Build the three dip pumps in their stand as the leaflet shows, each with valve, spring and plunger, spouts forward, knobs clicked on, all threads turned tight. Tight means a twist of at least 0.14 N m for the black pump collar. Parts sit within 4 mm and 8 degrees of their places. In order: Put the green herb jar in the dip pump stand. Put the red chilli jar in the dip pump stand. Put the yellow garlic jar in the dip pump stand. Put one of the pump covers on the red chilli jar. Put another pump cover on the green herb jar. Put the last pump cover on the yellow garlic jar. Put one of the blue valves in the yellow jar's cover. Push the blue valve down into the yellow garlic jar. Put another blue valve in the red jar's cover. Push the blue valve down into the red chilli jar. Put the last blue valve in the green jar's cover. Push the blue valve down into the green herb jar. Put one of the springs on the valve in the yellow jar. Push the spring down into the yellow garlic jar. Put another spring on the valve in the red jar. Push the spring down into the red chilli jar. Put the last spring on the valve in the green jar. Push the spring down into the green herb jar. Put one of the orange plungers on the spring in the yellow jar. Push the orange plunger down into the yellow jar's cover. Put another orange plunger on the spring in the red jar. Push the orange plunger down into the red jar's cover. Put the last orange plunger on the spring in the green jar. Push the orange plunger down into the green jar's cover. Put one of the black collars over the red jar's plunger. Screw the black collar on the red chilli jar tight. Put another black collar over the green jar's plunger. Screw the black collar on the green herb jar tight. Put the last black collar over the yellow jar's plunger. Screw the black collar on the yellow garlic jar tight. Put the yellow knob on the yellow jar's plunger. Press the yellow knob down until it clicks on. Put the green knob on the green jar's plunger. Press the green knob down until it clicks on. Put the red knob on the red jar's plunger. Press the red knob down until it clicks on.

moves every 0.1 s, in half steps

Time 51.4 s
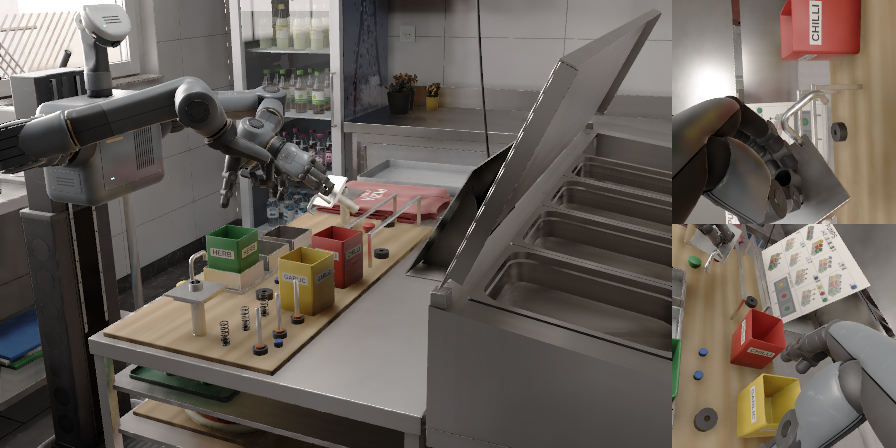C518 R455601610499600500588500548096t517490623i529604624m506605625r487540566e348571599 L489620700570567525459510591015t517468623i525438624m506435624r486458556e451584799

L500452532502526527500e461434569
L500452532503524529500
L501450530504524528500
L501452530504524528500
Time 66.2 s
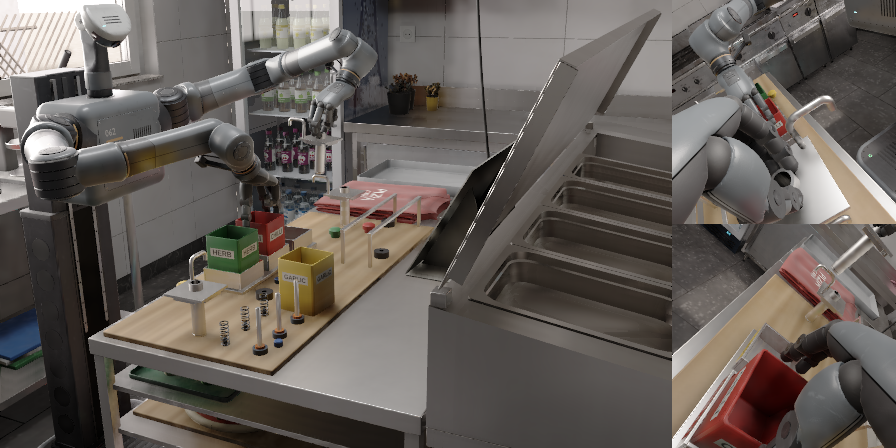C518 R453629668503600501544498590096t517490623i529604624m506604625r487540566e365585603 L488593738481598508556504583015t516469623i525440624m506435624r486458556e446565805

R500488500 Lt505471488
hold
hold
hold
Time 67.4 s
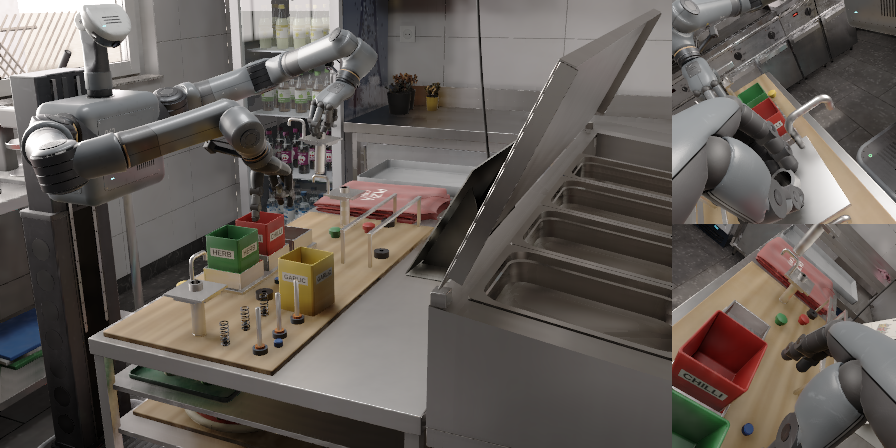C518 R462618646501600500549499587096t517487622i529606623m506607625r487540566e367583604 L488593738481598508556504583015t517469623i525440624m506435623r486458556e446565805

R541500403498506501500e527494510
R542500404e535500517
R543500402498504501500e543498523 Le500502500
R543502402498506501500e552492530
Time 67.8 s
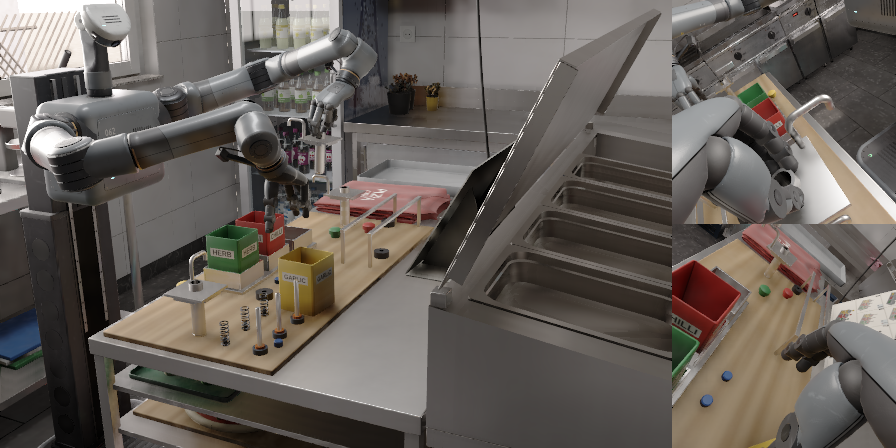C518 R472618624500600500551500586096t517487622i529606623m506607625r487540566e375582607 L488593738481598508556504583015t517469623i525440624m506435623r486458556e446565805

R539504411498506501500
R535508420
R522522446498504501500
R509536479
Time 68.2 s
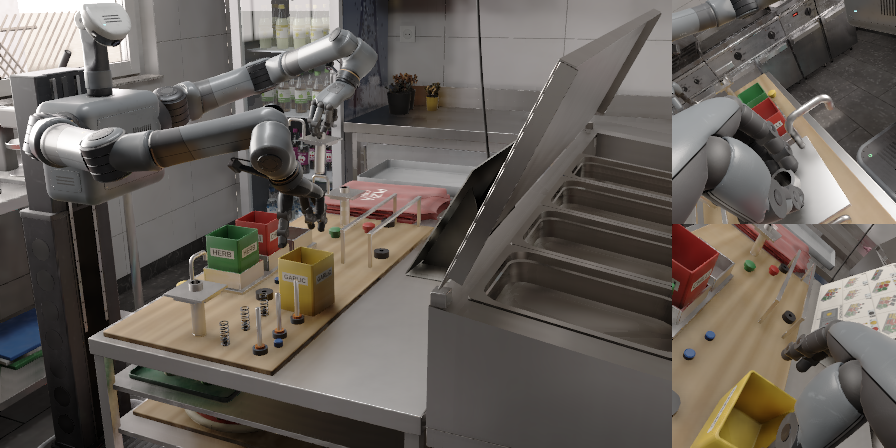C518 R479621608499600501554500584096t517487622i529606623m506607625r487540566e387580617 L488593738481598508556504583015t517469623i525440624m506435623r486458556e446565805

R500530496
R499512498499500498500
hold
hold
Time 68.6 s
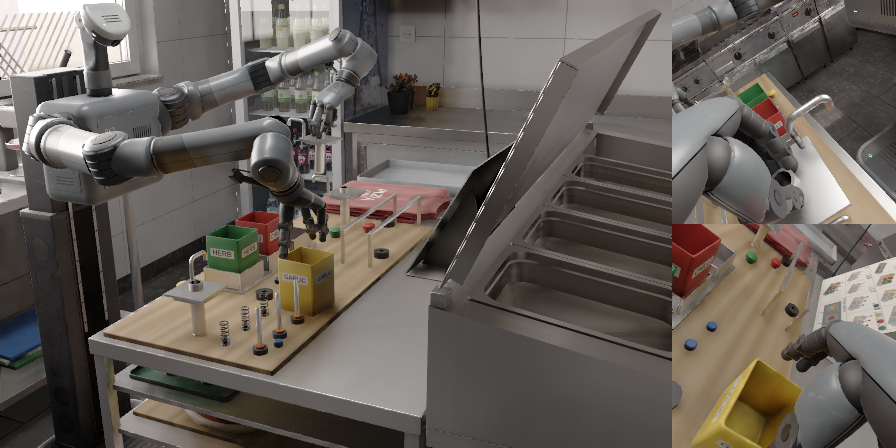C518 R479625607500600500554500584096t517487622i529606623m506607625r487540566e387582617 L488593738481598508556504583015t517469623i525440624m506435623r486458556e446565805

hold
hold
R505508501500496500500
R512520505499494498500
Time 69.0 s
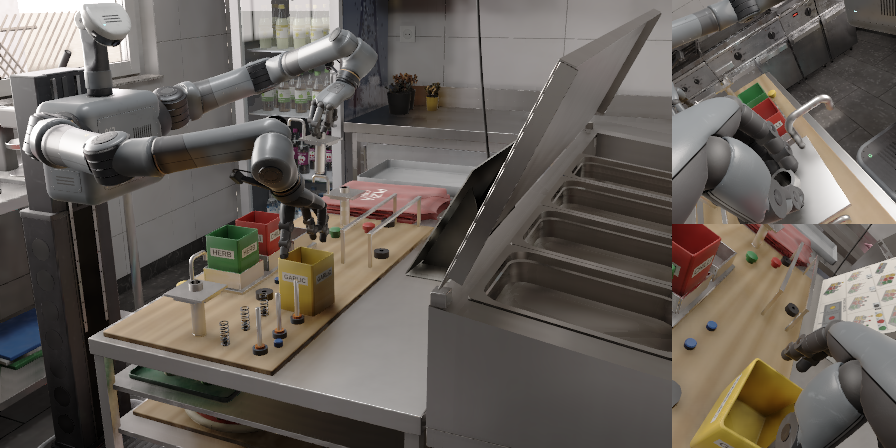C518 R479625607500600500553500585096t517487622i529606623m506607625r487540566e388582618 L488593738481598508556504583015t517469623i525440624m506435623r486458556e446565805

R511530507
R505534504
R500528500
R498520497
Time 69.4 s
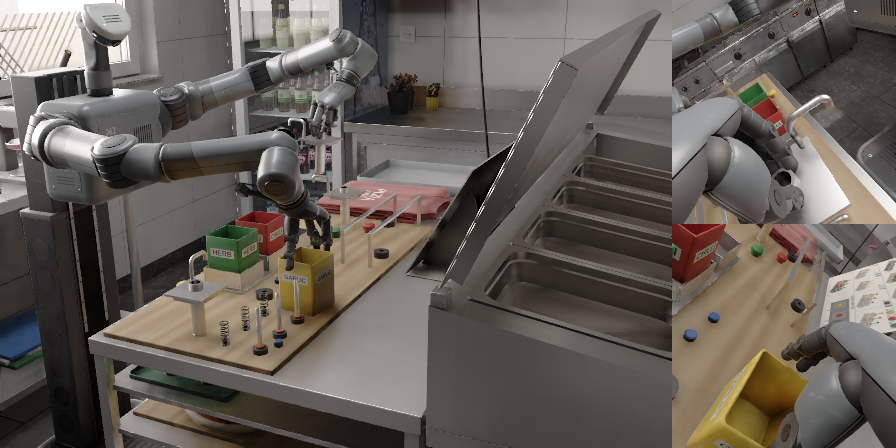C518 R481632608500600500552500585096t517487622i529606623m506607625r487540566e390584620 L488593738481598508556504583015t517469623i525440624m506435623r486458556e446565805

R499510498
hold
hold
hold
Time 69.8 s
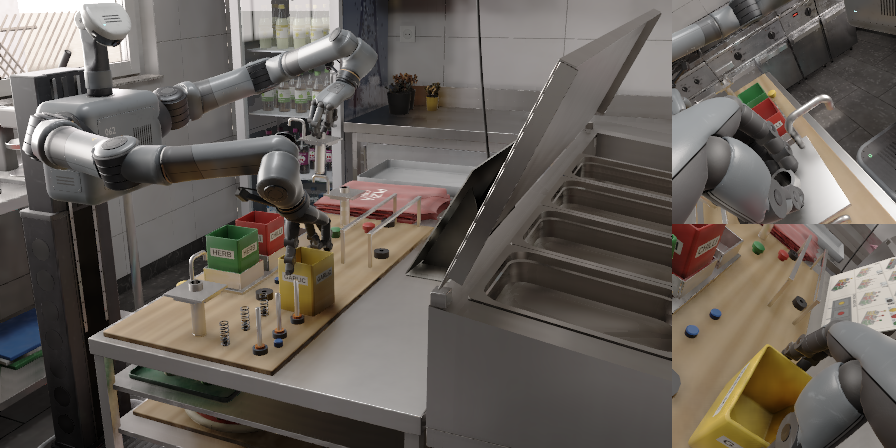C518 R481633608500600499552500585096t517487622i529606623m506607625r487540566e391585620 L488593738481598508556504583015t517469623i525440624m506435623r486458556e446565805

hold
hold
R497498499
hold
hold
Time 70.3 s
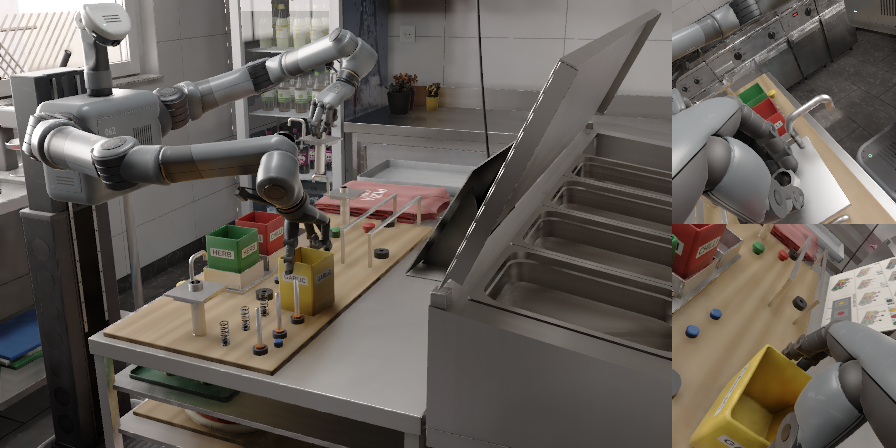C518 R481633608500600499552500585096t517487622i529606623m506607625r487540566e390585620 L488593738481598508556504583015t517469623i525440624m506435623r486458556e446565805

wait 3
Rt500510502i500497501m500496500
Rt500516502i499491501m500491500
Rt500512501i499489501m500488500
Rt500505500i499488500m500488500
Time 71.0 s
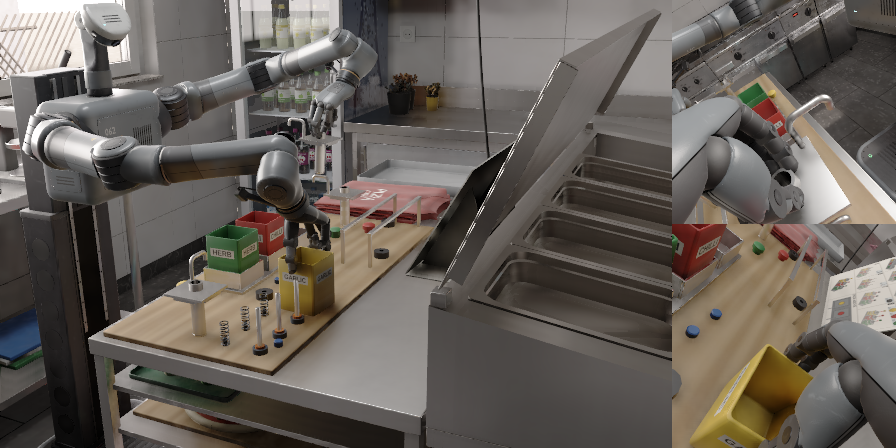C518 R481633608500600499552500585081t517499623i528597625m506597625r487540566e390585620 L488593738481598508556504583015t517469623i525440624m506435623r486458556e446565805

Ri500500501m500501500
Rt501511501i500500501m500501500r500500499
Rt501520501i500496501m500497500r500500497
Rt501521501i499491501m500492500
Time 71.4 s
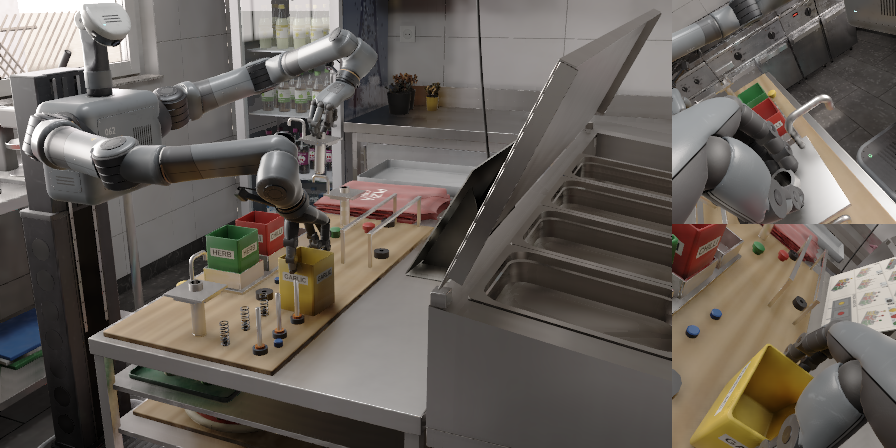C518 R481633608500600500552500585080t517502624i528598625m506598625r487540565e390585620 L488593738481598508556504583015t517469623i525440624m506435623r486458556e446565805

Rt501520500i499488501m500489500r500500497
Rt501520500i499487501m500488500r500500497
Ri499488501m500489500r500500497
Rt501521500r500500497
hold
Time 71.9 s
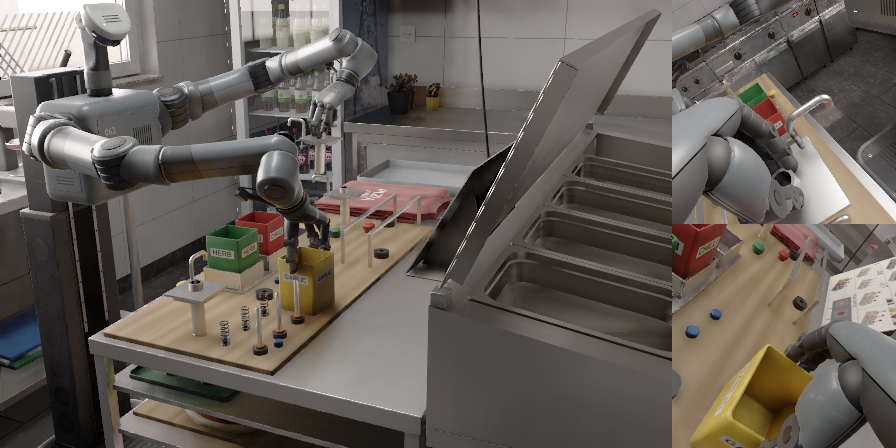C518 R481633608500600499552500585078t516501624i528596625m506597625r487540561e390585620 L488593738481598508556504583015t517469623i525440624m506435623r486458556e446565805

R500494500r500501497
R500482500
R499468505
R494452517t502522500r500501499
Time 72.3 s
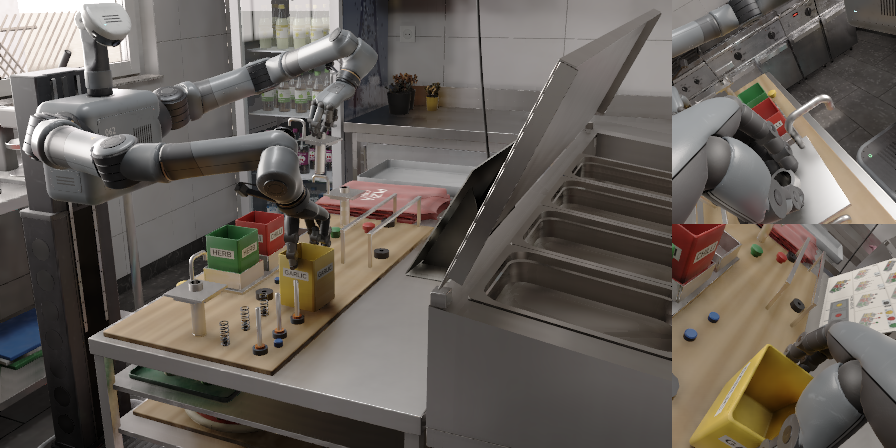C518 R481630608500600499552500585078t516501624i528596625m506597625r487541558e390584620 L488593738481598508556504583015t517469623i525440624m506435623r486458556e446565805

R490444535e471484470
R486444556501498497500e463484464
R483448574r500501499
R480450581502498499500
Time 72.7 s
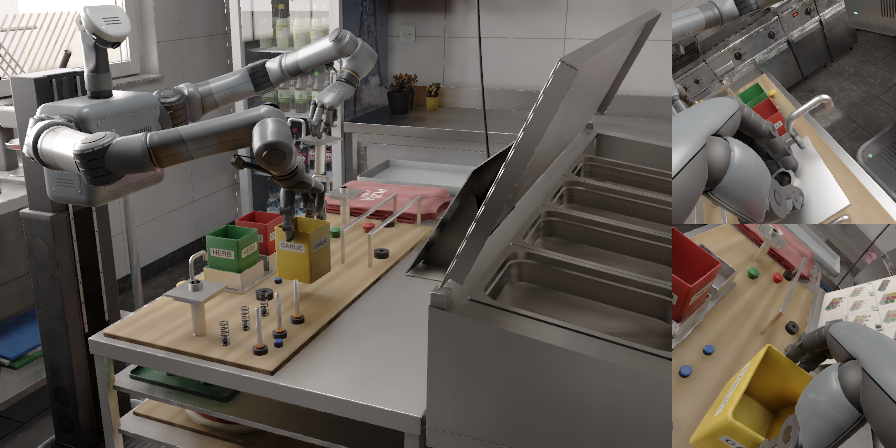C518 R479619620501600499551500586078t516501624i528596625m506597625r487542557e382581613 L488593738481598508556504583015t517469623i525440624m506435623r486458556e446566804

R482450582502498496500
R482452582
R481452580502498499500
R483450579502498496500
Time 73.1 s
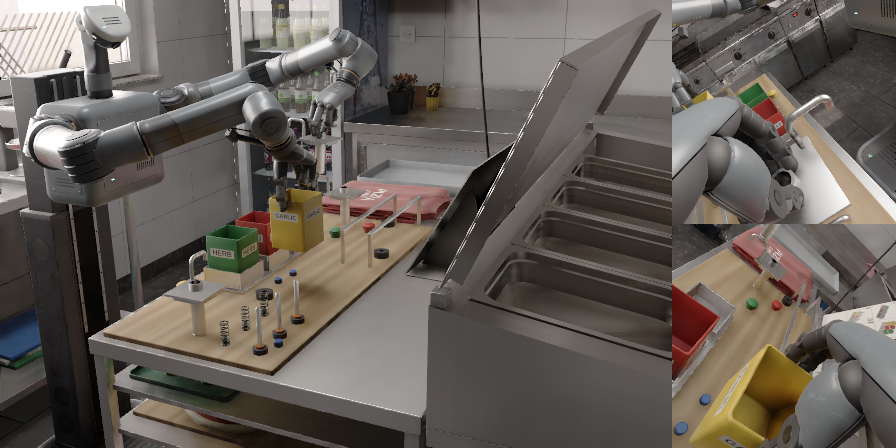C518 R475608637503600500550499586078t516501624i528596625m506597625r486543556e377579609 L488593738481598508556504583015t517469623i525440624m506435623r486458556e446566804

R482452582502498496500e494478497
R480454581
R481458583502498499500
R481466587502498496500
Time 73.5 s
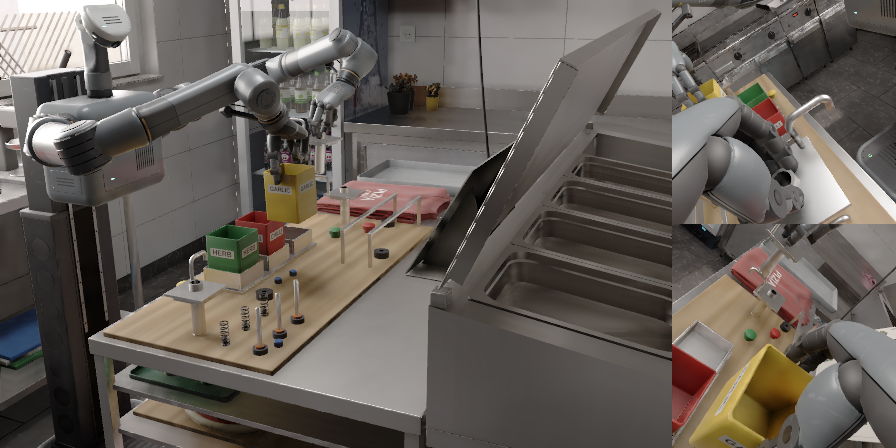C518 R471599655505600501550497587078t516501624i528596625m506597625r486543556e377574609 L488593738481598508556504583015t517469623i525440624m506435623r486458556e446566804

R480476590
R480486590501498497500
R478494591501496497500e512490509
R479498593e513488511
